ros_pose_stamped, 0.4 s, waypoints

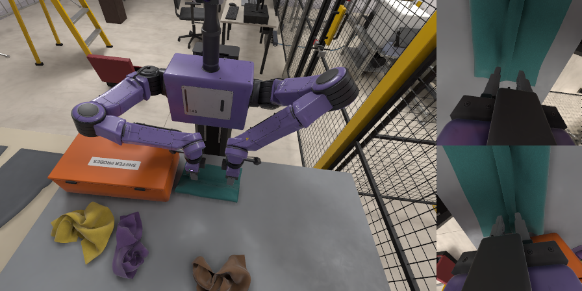R 320 -22 890, 1 0 -100, 100 -1 1, 26. L 320 134 898, 0 -2 -100, -100 1 0, 37. Base. Camera 754 105 1657, -62 -5 -78, -13 99 4
right_pose: {position: {x: 0.3204, y: -0.0218, z: 0.8897}, orientation: {x: 0.711, y: 0.704, z: 0.002, w: 0.002}}
right_gripper: {position: 0.0258}
left_pose: {position: {x: 0.3202, y: 0.1344, z: 0.8980}, orientation: {x: 0.702, y: -0.712, z: 0.007, w: 0.005}}
left_gripper: {position: 0.0370}
base: {forward: 0.0000, left: 0.0000, turn_left: 0.000}

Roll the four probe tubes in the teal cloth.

right_pose: {position: {x: 0.3366, y: 0.0014, z: 0.9142}, orientation: {x: 0.710, y: 0.704, z: 0.000, w: 0.001}}
right_gripper: {position: 0.0467}
left_pose: {position: {x: 0.3309, y: 0.1928, z: 0.9080}, orientation: {x: 0.699, y: -0.708, z: 0.068, w: 0.066}}
left_gripper: {position: 0.0595}
